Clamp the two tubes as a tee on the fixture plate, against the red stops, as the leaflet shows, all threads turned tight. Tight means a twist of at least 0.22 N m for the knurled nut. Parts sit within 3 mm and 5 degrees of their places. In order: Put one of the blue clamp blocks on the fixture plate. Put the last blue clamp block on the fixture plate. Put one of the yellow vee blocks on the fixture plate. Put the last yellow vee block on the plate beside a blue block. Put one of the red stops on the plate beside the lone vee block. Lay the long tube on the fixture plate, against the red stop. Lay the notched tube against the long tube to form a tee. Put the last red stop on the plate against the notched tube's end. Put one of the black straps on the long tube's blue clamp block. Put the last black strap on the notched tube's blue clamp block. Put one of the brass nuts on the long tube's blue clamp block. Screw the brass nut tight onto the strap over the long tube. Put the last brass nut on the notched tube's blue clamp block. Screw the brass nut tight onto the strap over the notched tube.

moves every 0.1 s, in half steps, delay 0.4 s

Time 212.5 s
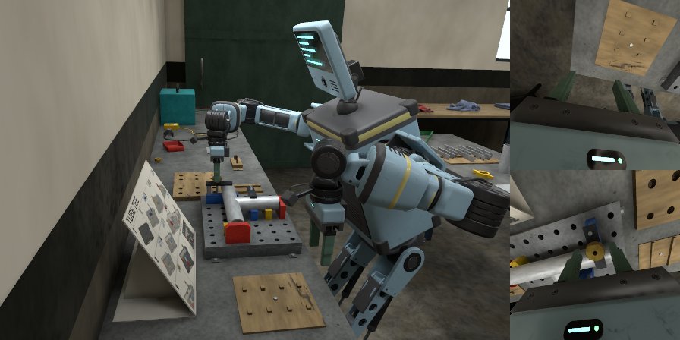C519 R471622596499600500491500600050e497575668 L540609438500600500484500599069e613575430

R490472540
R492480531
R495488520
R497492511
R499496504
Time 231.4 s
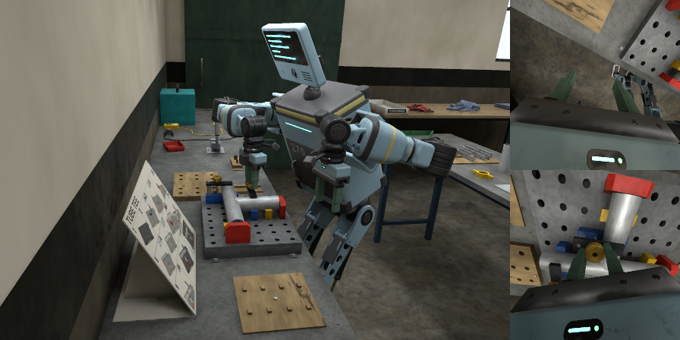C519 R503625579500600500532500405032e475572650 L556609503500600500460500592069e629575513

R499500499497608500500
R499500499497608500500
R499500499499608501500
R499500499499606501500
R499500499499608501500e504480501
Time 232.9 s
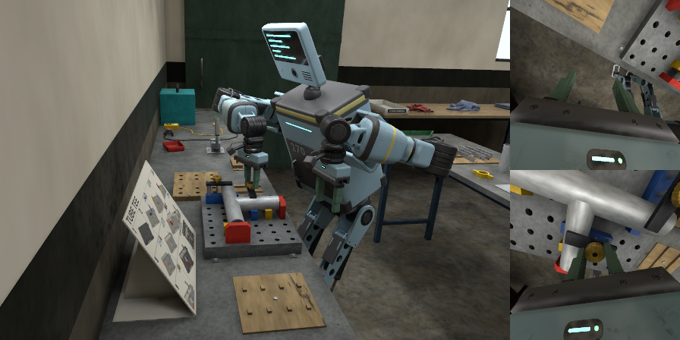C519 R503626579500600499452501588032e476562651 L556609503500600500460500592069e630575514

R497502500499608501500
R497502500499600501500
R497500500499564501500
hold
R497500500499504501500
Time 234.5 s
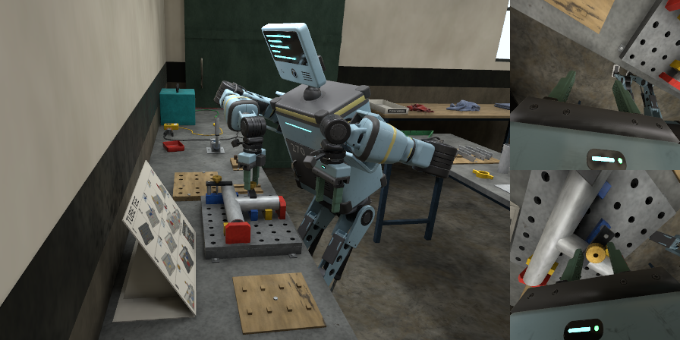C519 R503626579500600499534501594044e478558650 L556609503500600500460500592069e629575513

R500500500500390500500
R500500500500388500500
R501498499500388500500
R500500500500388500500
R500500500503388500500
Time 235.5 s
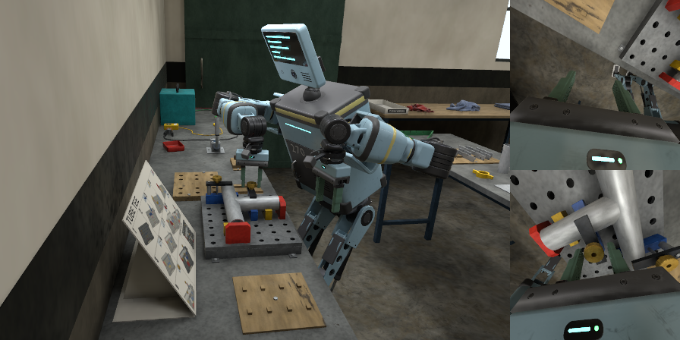C519 R503625579499600500401499484044e475568650 L556609503500600500460500592069e629576513

R500502500501386499500
R499498499501388501500
R500498500501388501500
R503498500500388500500
R500500500500388500500
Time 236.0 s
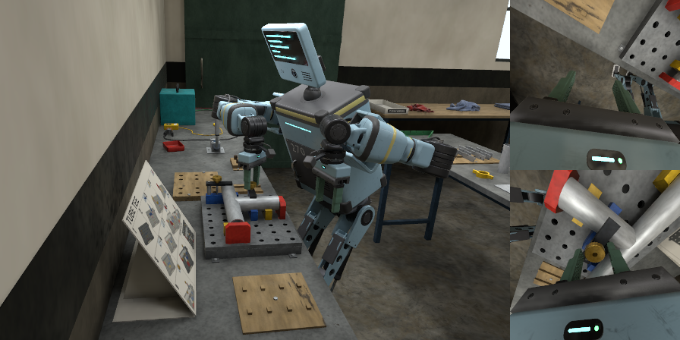C519 R503625579500600499463499407044e475570650 L556610503500600500460500592069e629575513

R500500500500388500500
R500500500503388500500
R500500500501388501500
R500500500500388500500
R500500500500390500500e500500500
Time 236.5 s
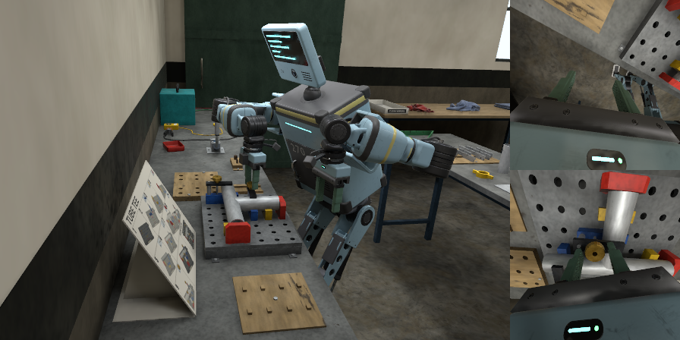C519 R503625579500600499561500421044e474573650 L556609503500600500460500592069e629575513

R500500500500396500500
R500498500500436500500
R500500500500474500500
hold
hold
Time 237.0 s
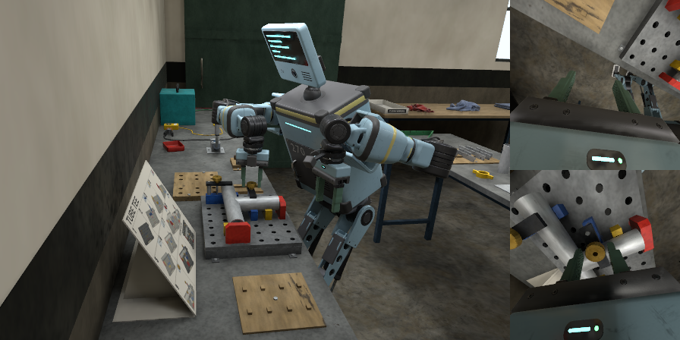C519 R503625579500600499600501509044e474574650 L556609503500600500460500592069e629575514

R500500500500548500484
R500500500500594500500
R500500500500610500500
R500500500500612500500
R500500500500612500500
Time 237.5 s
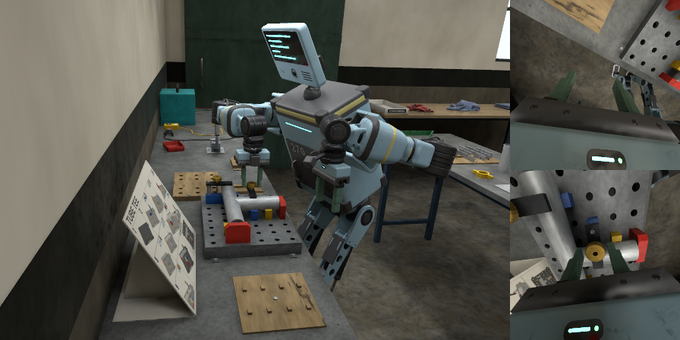C519 R503625579500600499600501508042e474575650 L556609503500600500460500592069e629575513

R500500500499612499492
R500500500499612499500e500486503
R500500500499612499500
R500500500499612499500
R500500500499612501500
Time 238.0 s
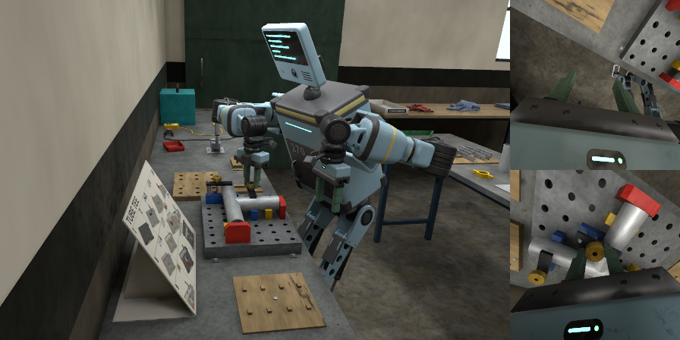C519 R503625579499600500558500419033e474573650 L556609503500600500460500592069e629575513

R500500500499612501500
R500500500497614500500
R499500499497612500500
R499500499499612501500
R499500499499612501500
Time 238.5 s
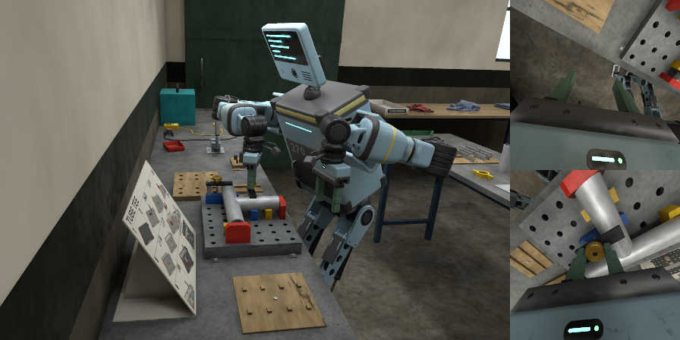C519 R503625579499600500460500408033e475570650 L556609503500600500460500592069e629575514

R499502499499612501500e503480503
R499502499499612501500
R499502499499614501500
R497502500499612501500
R497502500499612501500
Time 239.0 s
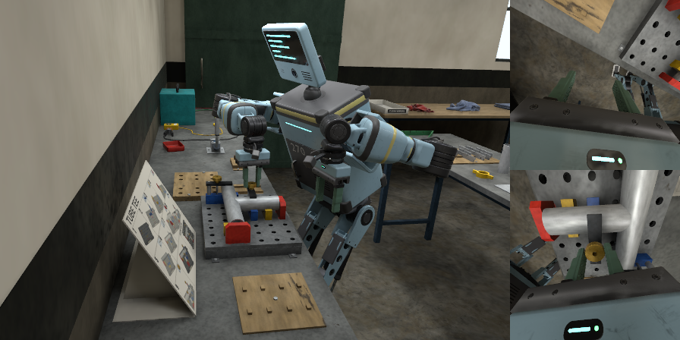C519 R503625579500600500403500478033e475568650 L556609503500600500460500592069e629575514

R497502500500614503500
R497502500500612503500
R497502500501612501500
R497502500500612500500
R497502500500614500500e508476497
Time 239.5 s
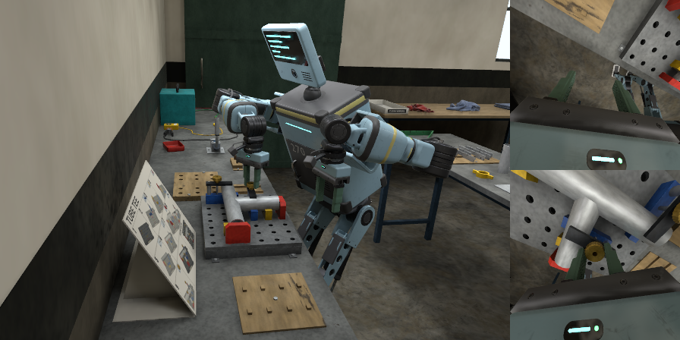C519 R503625579500600499439501579033e476563650 L556609503500600500460500592069e629575513

R499502501501612501500
R499502501499612501500
R499502501499604501500
R497502500500566500500
R497502500500526500500
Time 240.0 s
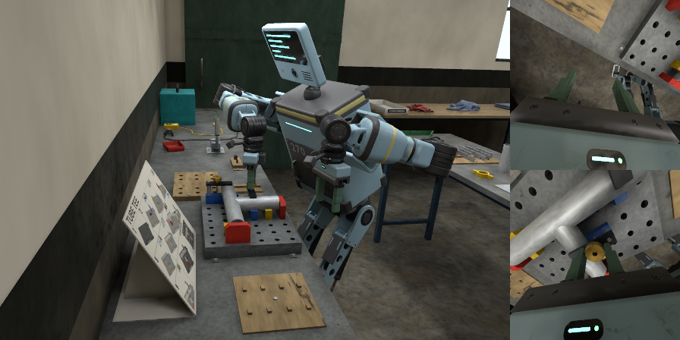C519 R503625579500600500537500593033e478558650 L556609503500600500460500592069e630575514

hold
hold
hold
hold
R500500500500500500500
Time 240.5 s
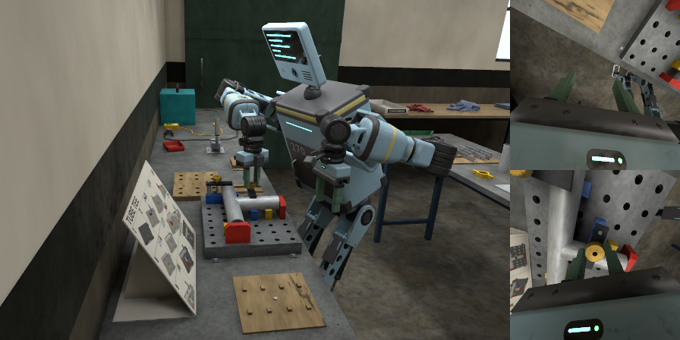C519 R503625579500600500578500563033e480555650 L556609503500600500460500592069e630575514

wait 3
R499500501499452501512
R499502501500406500500
R497502500501390501500
R500500500500388500500
R501500499500386500500
R500500500500388500500
R500500500500388500500
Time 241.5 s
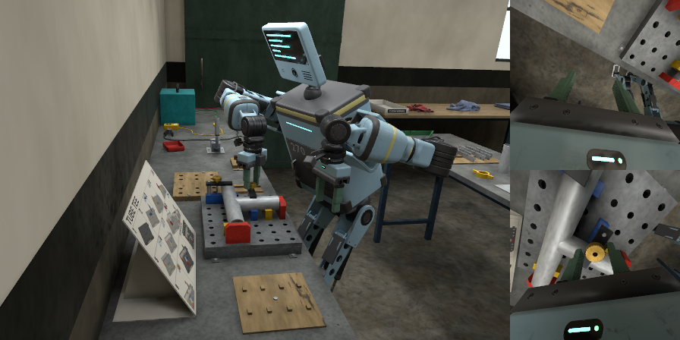C519 R503625579500600499553501585045e479557650 L556609503500600500460500592069e630575514

R500500500500388500500
R500500500501388501500
R500500500501388501500
R501500499500390500500
R500502500500390500500e497510500
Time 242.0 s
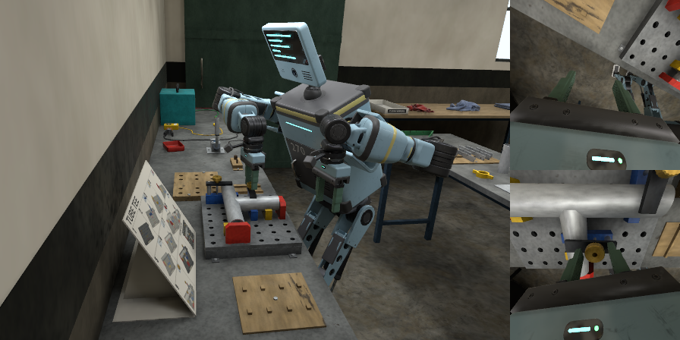C519 R503625579500600499445500583045e476564650 L556609503500600500460500592069e630575514

R500500500500388500500
R500500500500388500500
R501500501501388499500
R500500500501386501500
R500500500500388500500
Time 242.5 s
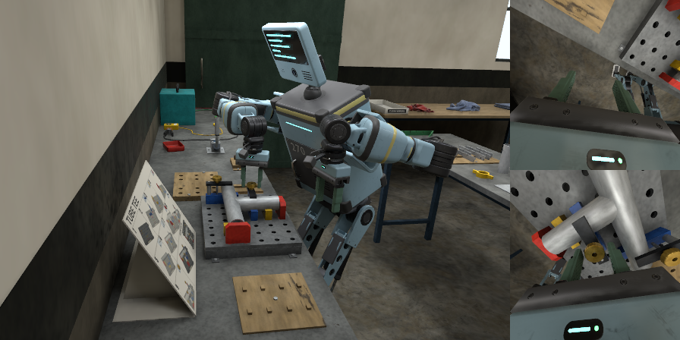C519 R503625579499600499400499495045e475567650 L556609503500600500460500592069e630575514

R501500501500390500500
R500500500500390500500
R500500497501388501500
R500500500501388501500
R500500500500388500500
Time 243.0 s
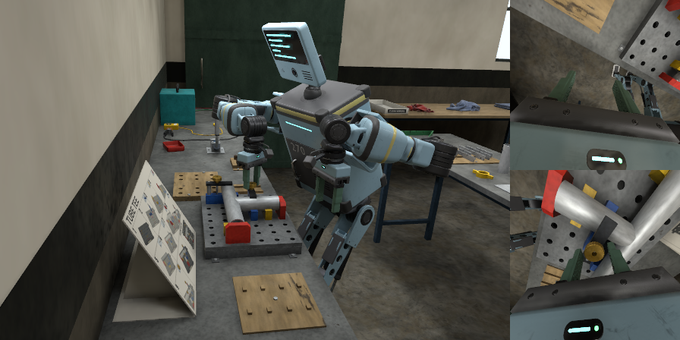C519 R503625579500600499453499412045e474571650 L556609503500600500460500592069e630575514

R500500500501388499500e500502500
R500500500501388501500
R500500500500388500500
R500500500500388500500
R500500500500388500500
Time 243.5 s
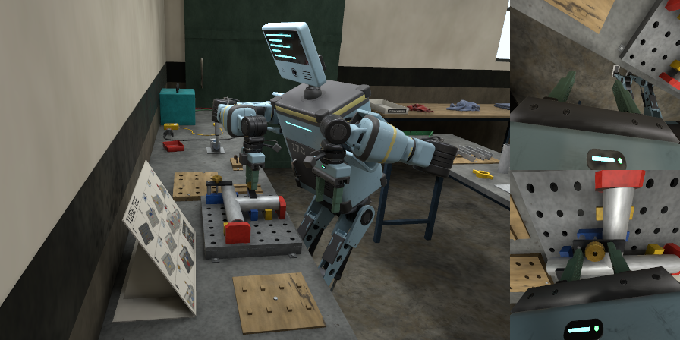C519 R503625579500600499552500415045e474573650 L556609503500600500460500592069e630575514

R500500500501396501500
R500500500501434501500
hold
R500500500500496500500
hold
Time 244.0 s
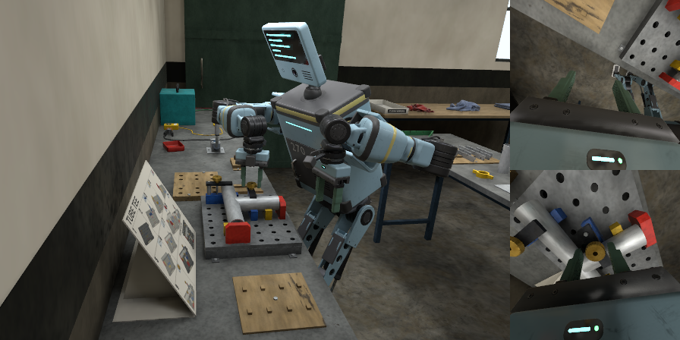C519 R503625579500600499600500501045e474575650 L556609503500600500460500592069e630575514

hold
R500500500500546500483
R500500500500592500500
R501500499499612499500
R500500500499608499500
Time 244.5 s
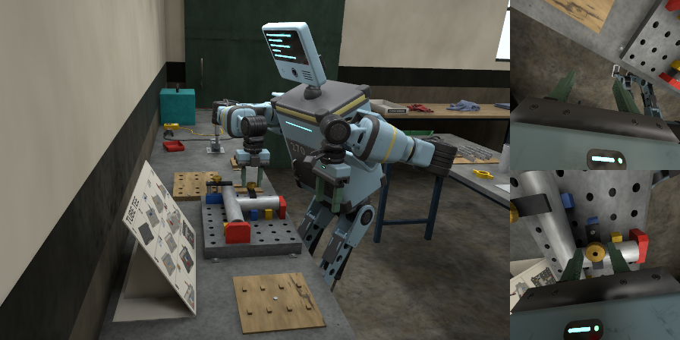C519 R503625579499600500598501521045e474575650 L556609503500600500460500592069e630575514

R500500500500582500500
R500500500500554500493e501490499
R500500500500540500504
R500500500500536500500
R500500500500536500500
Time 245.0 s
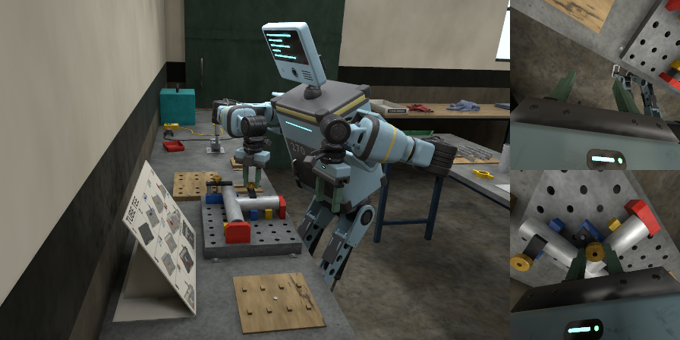C519 R503625579500600500583500444033e474574650 L556609503500600500460500592069e630575514

R499500499500542500500
R499502499497568500500
R500502500497596500500
R500502500499610501500
R499502499500612500500
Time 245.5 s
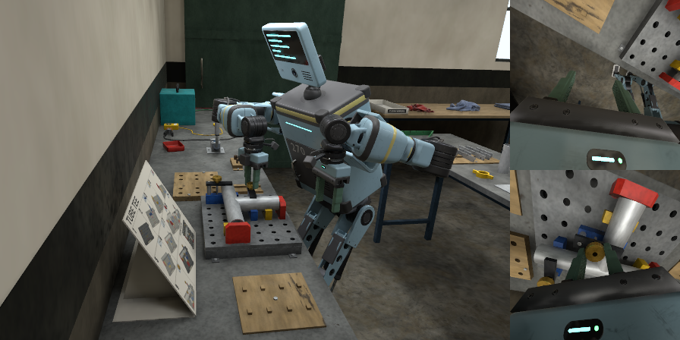C519 R503625579499600500556500417033e475573650 L556609503500600500460500592069e630575514

R499502499499612499500
R499502499499612501500e500484506
R497502500499612501500
R497502500499612501500
R497502500499612501500
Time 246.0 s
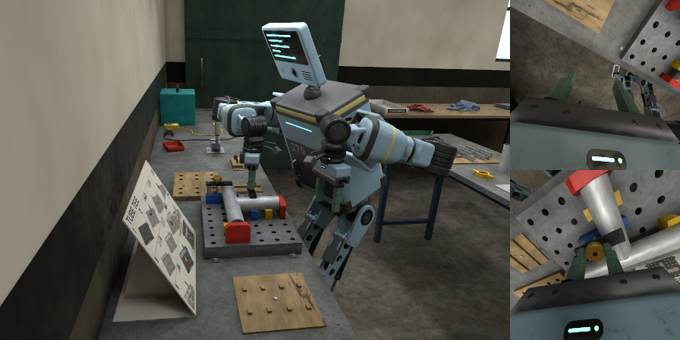C519 R503625579500600500469500405033e475571650 L556609503500600500460500592069e630575514

R497502500499612501500
R497502500499610501500
R499502501499612501500
R499502501499614501500
R499502501501612501500e506482500
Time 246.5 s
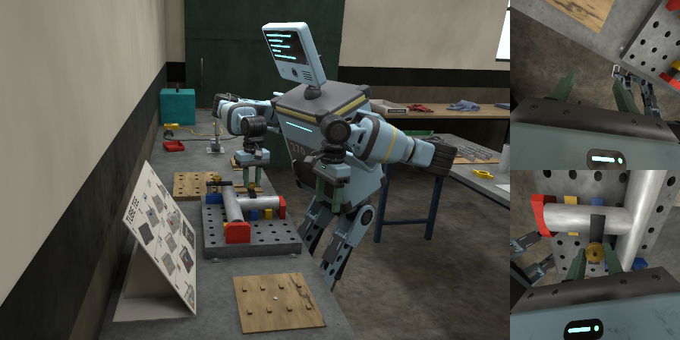C519 R503625579500600500402500478033e475568650 L556609503500600500460500592069e630575514

R499502501500610500500
R499502501500612500500
R499502501501612501500
R499502501500612500500
R499502501500612500500e508474500
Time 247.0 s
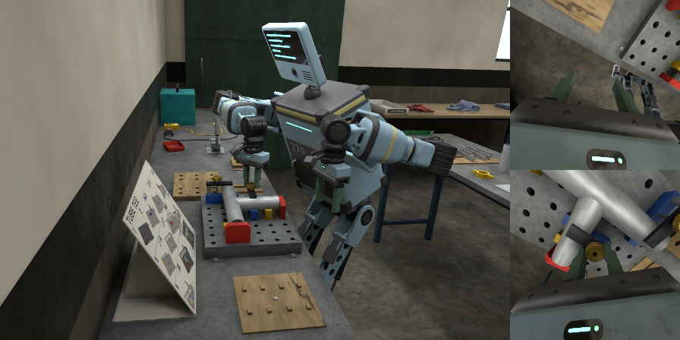C519 R503625579500600499431500572033e476564650 L556609503500600500460500592069e630575514

R499502501500612500500
R499502501500614503500
R497502500500604503500
R497502500500566500500
hold
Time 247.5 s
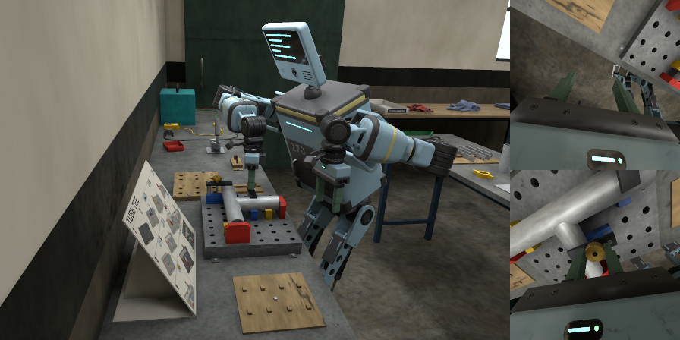C519 R503625579500600499517501599033e477560650 L556610503500600500460500592069e630575514

hold
hold
hold
hold
R497502500499454501512
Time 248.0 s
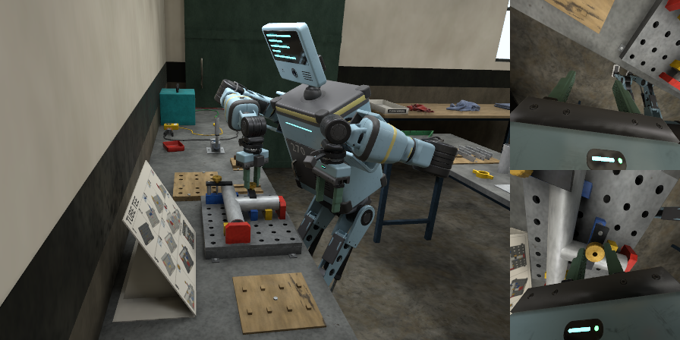C519 R503625579500600500577500563032e479556650 L556609503500600500460500592069e630575514

R499502501500408500500
R500502500500388500500
R500500497500388500500
R500500500500388500500
R500500500500388500500
R500500500500388500500
R501500499500390500500
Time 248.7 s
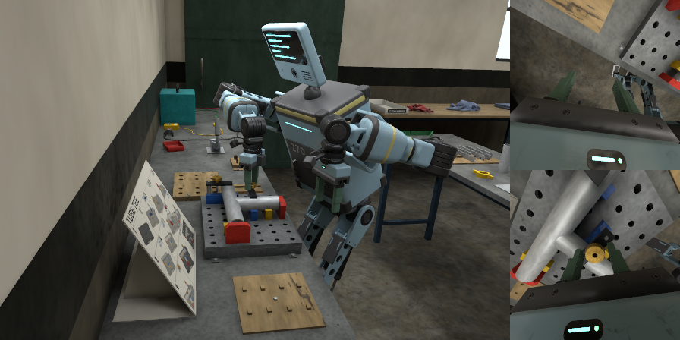C519 R503626579500600500524500597044e477560650 L556609503500600500460500592069e629575514

R501500499500390500500
R500500500500388500500
R500500500500388500500
R500500500500388500500e500506497
R500500500500388500500
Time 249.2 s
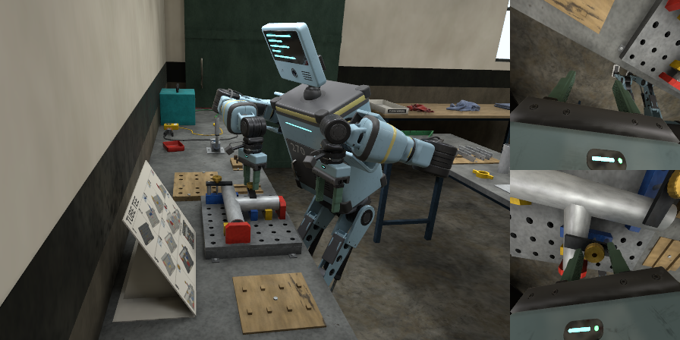C519 R503626579500600500429500570044e476566650 L556609503500600500460500592069e630575514

R500500500500390500500
R501500501500388500500
R500500500500388500500
R500500500500388500500
R500500500500388500500
